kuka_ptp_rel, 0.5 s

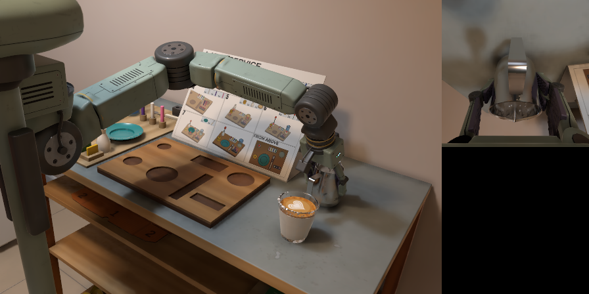R joints 0 106 94 93 100 82 96, 704 -413 51, 43 -8 -90, 18 98 0, 73. Torso joints 577. Base. Camera -167 -689 546, 74 51 -43, 59 -81 6

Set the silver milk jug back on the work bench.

PTP_REL {A1 0.06, A2 -0.22, A3 0.36, A4 0.08, A5 0.37, A6 -0.29, A7 -0.19}
GRIP(91.7)
